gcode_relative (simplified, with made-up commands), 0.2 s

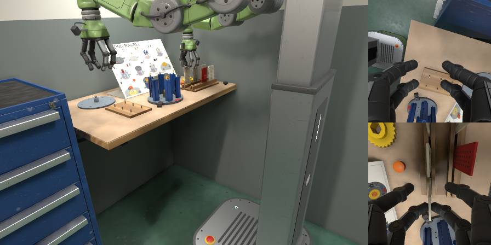R 573 -304 924, 0 0 -100, -100 6 0, 48, tips 18 -32 147, 18 32 146, -18 8 145, -18 -8 145. L 488 309 1036, -1 0 -100, 97 24 -1, 38, tips 18 27 146, 18 -27 146, -18 -26 146, -18 27 147. Base. Camera -286 790 1179, 59 -71 -40, -78 -63 -4

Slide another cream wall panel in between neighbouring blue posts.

T1 G91 G1 X0.8 Y10.4 Z35.1 A0.0 B0.0 C2.0 S48.1
T1 M100 (middle) 0.0 -1.7 -0.2
T1 M100 (ring) 0.0 1.7 -0.2
T2 G91 G1 X0.0 Y0.0 Z0.0 A0.0 B0.0 C0.0 S38.2
